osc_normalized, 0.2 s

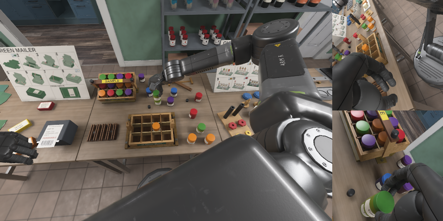R 495 -197 942, 1 0 -100, 95 31 1, 34, tips 15 21 124, 24 70 126, 6 70 126, -10 42 56, -22 42 51. L 334 319 1047, 0 0 -100, 33 94 0, 10, tips 15 -34 125, 24 -60 125, 6 -59 125, -10 -40 66, -21 -39 59. Base. Head -27 56. Camera 56 -32 1457, 50 -25 -83, -45 -89 0

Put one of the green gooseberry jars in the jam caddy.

[-0.105, 0.126, 0.011, 0.004, -0.011, -0.388, 0.60, 0.000, 0.000, 0.000, 0.000, 0.000, 0.000, 0.000, 0.000, 0.000, 0.000, 0.000, 0.000, 0.000, 0.000, 0.000, 0.000, 0.000, 0.000, 0.000, 0.000, 0.000, 0.78, 0.000, 0.000, 0.000, 0.000, 0.000, 0.000, 0.000, 0.000, 0.000, 0.000, 0.000, 0.000, 0.000, 0.000, 0.000, 0.000, 0.000, 0.000, 0.000, 0.000]
